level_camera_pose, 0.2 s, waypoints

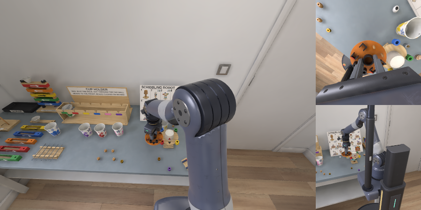R -23 592 423, 0 100 0, 50 0 86, 31. Base. Camera 1528, 0 65 76, 100 0 0
R494648356500600500550500586031 B500500500

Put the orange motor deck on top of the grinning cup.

R505644361500600500552500586000
